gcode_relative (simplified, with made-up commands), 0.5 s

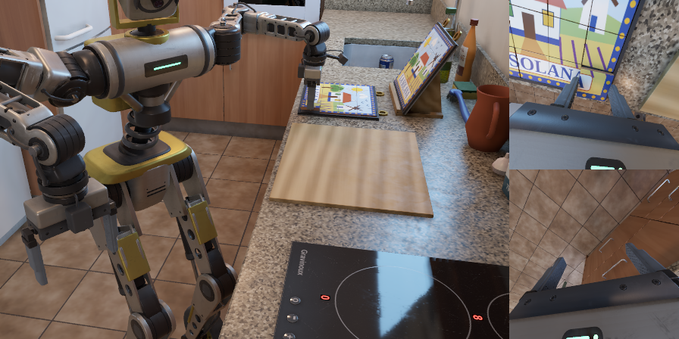R 410 -396 72, 0 0 -100, 0 100 0, 110. L 127 506 37, -4 4 -100, 60 -80 -6, 55. Base. Camera 1072 -652 584, -63 62 -47, 69 72 1

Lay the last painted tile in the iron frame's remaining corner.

T2 G91 G1 X0.6 Y1.0 Z-9.9 A0.0 B0.0 C0.0 S49.0
